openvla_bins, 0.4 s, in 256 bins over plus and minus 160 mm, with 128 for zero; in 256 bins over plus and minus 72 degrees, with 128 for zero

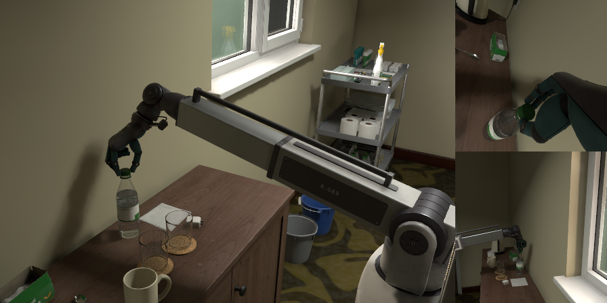R -296 52 1315, -2 92 40, -90 16 -41, 26, tips 15 27 122, 24 68 123, 6 68 123, -9 31 78, -18 32 69. Camera 806, 3 -92 -40

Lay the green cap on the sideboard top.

128 124 127 128 128 128 31 127 126 129 128 127 128 128 127 127 128 127 126 128 128 124
